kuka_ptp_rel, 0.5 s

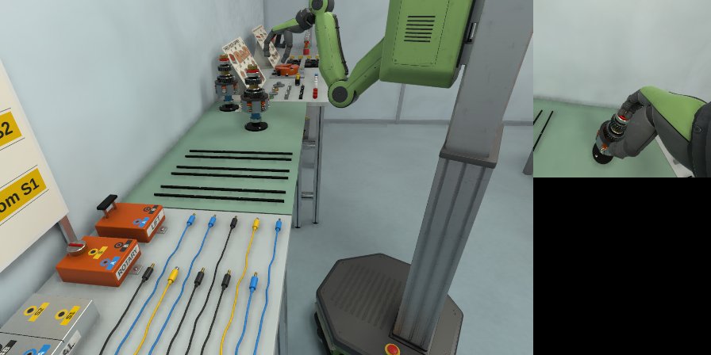R joints 35 -9 128 -112 6, 545 -88 1098, 24 21 -95, 97 -2 24, 54, tips 15 12 124, 23 81 125, 6 82 125, -10 40 66. Torso joints 706. Base. Camera -124 899 1303, 51 -69 -51, -82 -58 -4

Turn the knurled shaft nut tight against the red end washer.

END
